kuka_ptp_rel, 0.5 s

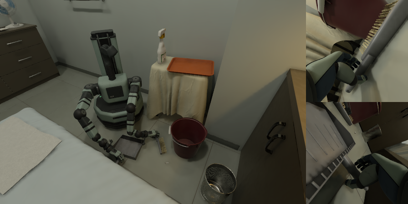R joints 91 16 31 75 -14 6 -82, 595 -56 45, 28 7 -96, 51 84 21, 49, tips 13 9 105, 18 70 106, 3 70 105, -10 70 102. L joints 80 -19 1 64 74 -28 73, 435 304 23, -17 45 -88, -5 -89 -45, 35, tips 12 -16 104, 18 -63 105, 3 -63 105, -11 -63 102. Torso joints 9. Camera 1292 123 1191, -75 15 -64, 23 97 -5

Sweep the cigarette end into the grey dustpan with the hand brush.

R: PTP_REL {A1 -0.07, A2 -0.06, A3 0.00, A4 -0.29, A5 -0.01, A6 -0.19, A7 0.07}
R: GRIP(39.2)
R: SET_thumb({thumb_x -0.1, thumb_y 4.9, thumb_z -0.1})
R: SET_index({index_x 0.0, index_y -5.6, index_z -0.1})
R: SET_middle({middle_x 0.0, middle_y -4.9, middle_z 0.0})
R: SET_ring({ring_x 0.0, ring_y -5.0, ring_z 0.0})
L: GRIP(25.0)
L: SET_thumb({thumb_x -0.7, thumb_y -5.5, thumb_z -0.2})
L: SET_index({index_x 0.0, index_y 5.0, index_z 0.0})
L: SET_middle({middle_x 0.0, middle_y 5.2, middle_z -0.1})
L: SET_ring({ring_x 0.0, ring_y 5.3, ring_z 0.0})
